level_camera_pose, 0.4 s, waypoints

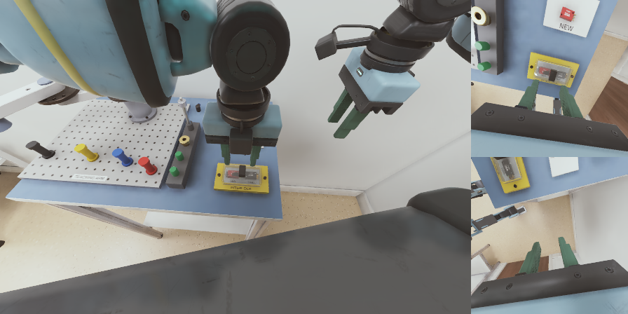R 213 232 238, 0 100 -1, 7 1 100, 36. L 10 272 179, 0 100 -1, 100 0 -6, 42. Base. Head -11 56. Camera 376, 0 83 56, 100 0 0
R553558309500600499507501600036 L502568295500600499600500494042 B500500500 E500500

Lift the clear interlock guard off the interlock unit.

R553558310500600499508501600036 L504571296500600500600500494039 E501500
